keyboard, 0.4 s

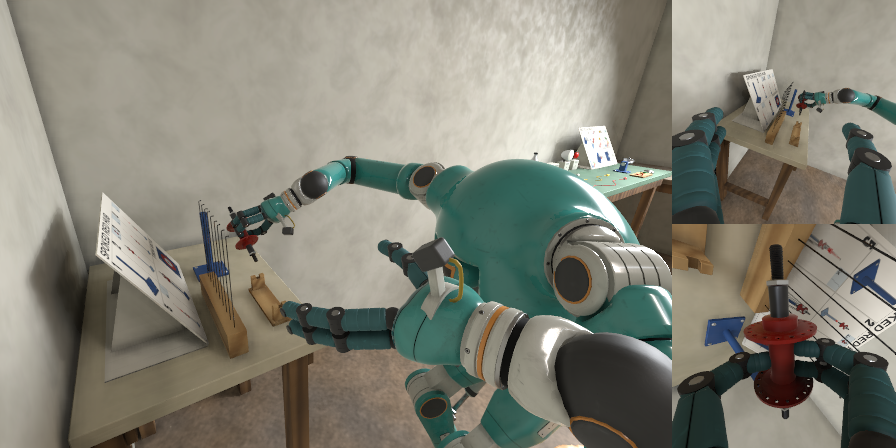R -246 347 787, -83 53 -18, -21 -60 -77, 18, tips 0 -19 129, 12 16 130, -12 15 130. L 17 196 320, -68 11 72, 70 -21 69, 126, tips 0 75 145, 12 -74 147, -12 -74 147. Base. Camera 525, 1 37 93, 100 -2 0

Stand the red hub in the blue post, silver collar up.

R> a34 r48 w28 i12 q5 j14 x14
